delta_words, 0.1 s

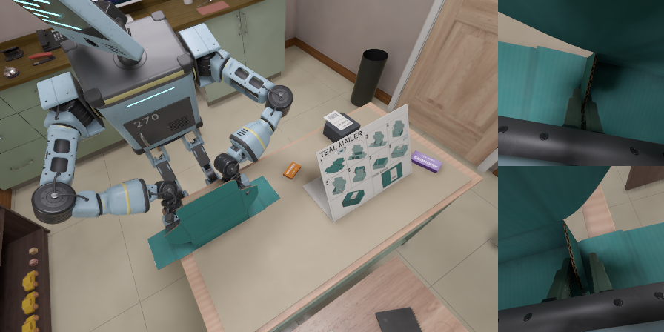R -309 884 347, 31 77 -55, -88 2 -47, 25. L -118 880 478, 13 97 -22, -87 0 -50, 3. Base. Camera 917, -8 79 60, 100 10 0

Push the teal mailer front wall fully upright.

R left 2 up 3 away 2 tipnear 7 cw 1 tipright 3 L left 1 down 1 tipaway 5 tipleft 2 close 3
